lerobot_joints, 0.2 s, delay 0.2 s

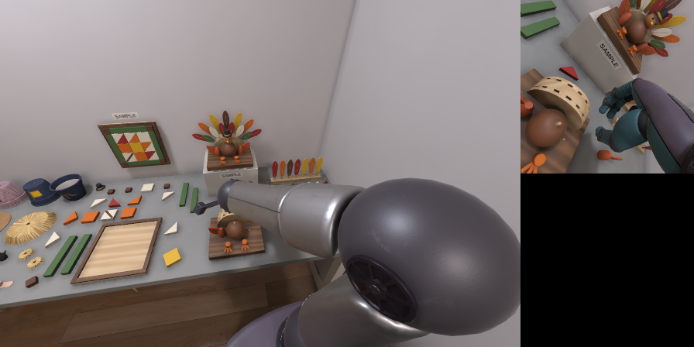R joints -28 -1 -12 125 -57 31 61, 460 29 162, 7 -25 -97, 99 -10 9, 20, tips 15 29 124, 24 65 125, 6 64 125, -10 40 66, -21 39 59. Torso joints 545. Base. Head -20 40. Camera 21 125 681, 72 -26 -64, -34 -94 0
{"j1.pos": -28.4, "j2.pos": -1.4, "j3.pos": -12.3, "j4.pos": 125.3, "j5.pos": -57.0, "j6.pos": 31.2, "j7.pos": 61.4, "grip.pos": 21, "thumb_x.pos": 15.0, "thumb_y.pos": 29.2, "thumb_z.pos": 123.9, "index_x.pos": 23.7, "index_y.pos": 64.5, "index_z.pos": 125.1, "middle_x.pos": 6.3, "middle_y.pos": 64.0, "middle_z.pos": 124.8, "ring_x.pos": -10.3, "ring_y.pos": 40.0, "ring_z.pos": 66.1, "little_x.pos": -21.2, "little_y.pos": 39.4, "little_z.pos": 59.0, "t1.pos": 545.2, "forward.pos": 0.0, "left.pos": 0.0, "turn_left.pos": 0.0, "pan.pos": -19.6, "tilt.pos": 39.9}

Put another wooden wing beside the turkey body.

{"j1.pos": -17.9, "j2.pos": -3.2, "j3.pos": -25.2, "j4.pos": 129.5, "j5.pos": -53.6, "j6.pos": 14.0, "j7.pos": 37.1, "grip.pos": 21, "thumb_x.pos": 15.1, "thumb_y.pos": 29.1, "thumb_z.pos": 123.9, "index_x.pos": 23.7, "index_y.pos": 64.6, "index_z.pos": 125.1, "middle_x.pos": 6.2, "middle_y.pos": 63.4, "middle_z.pos": 124.8, "ring_x.pos": -10.3, "ring_y.pos": 40.0, "ring_z.pos": 66.0, "little_x.pos": -21.6, "little_y.pos": 39.4, "little_z.pos": 58.5, "t1.pos": 545.2, "forward.pos": 0.0, "left.pos": 0.0, "turn_left.pos": 0.0, "pan.pos": -19.4, "tilt.pos": 40.0}
